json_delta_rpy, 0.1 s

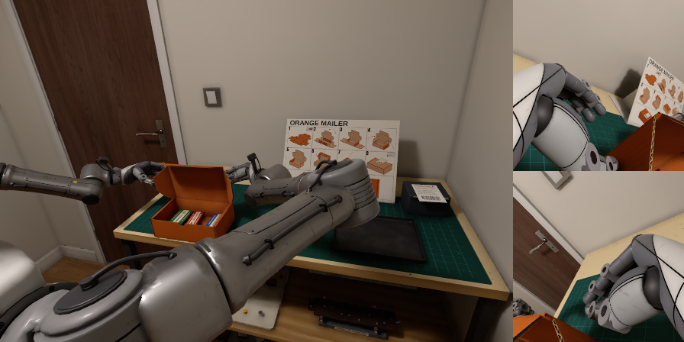R 780 -46 998, -6 95 -31, 100 5 -3, 0, tips 17 44 133, 25 55 135, 7 54 135, -11 55 131. L 746 173 997, 1 -95 -30, -100 2 -9, 53, tips 13 -15 134, 25 -84 135, 6 -85 135, -11 -86 132. Base. Camera -43 -444 1419, 86 30 -41, 29 -95 -7

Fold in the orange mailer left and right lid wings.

{"left": {"position": {"x": -1.0, "y": -5.0, "z": 0.2}, "rotation": {"roll": 0.0, "pitch": 0.6, "yaw": 0.0}, "grip": 0.44, "thumb": {"thumb_x": 0.2, "thumb_y": -1.2, "thumb_z": 0.0}, "index": {"index_x": 0.0, "index_y": 1.5, "index_z": 0.0}, "middle": {"middle_x": 0.0, "middle_y": 1.6, "middle_z": 0.0}, "ring": {"ring_x": 0.0, "ring_y": 1.6, "ring_z": 0.0}}}
